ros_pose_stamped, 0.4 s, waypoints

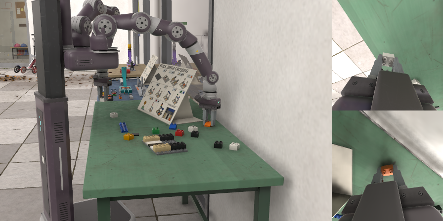R 527 -334 19, -1 0 -100, 43 -90 -1, 31. L 214 294 68, 0 1 -100, 57 -82 0, 31. Base. Camera -528 -1819 480, 47 86 -22, 88 -48 0
right_pose: {position: {x: 0.5266, y: -0.3338, z: 0.0189}, orientation: {x: -0.975, y: -0.221, z: 0.005, w: 0.002}}
right_gripper: {position: 0.0305}
left_pose: {position: {x: 0.2145, y: 0.2944, z: 0.0676}, orientation: {x: -0.955, y: -0.296, z: -0.003, w: 0.002}}
left_gripper: {position: 0.0305}
base: {forward: 0.0000, left: 0.0000, turn_left: 0.000}

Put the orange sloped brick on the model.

right_pose: {position: {x: 0.4895, y: -0.3556, z: 0.0471}, orientation: {x: -0.967, y: -0.254, z: 0.003, w: 0.001}}
right_gripper: {position: 0.0000}
left_pose: {position: {x: 0.2145, y: 0.2946, z: 0.0675}, orientation: {x: -0.955, y: -0.296, z: -0.003, w: 0.003}}
left_gripper: {position: 0.0000}
base: {forward: 0.0000, left: -0.0001, turn_left: 0.000}
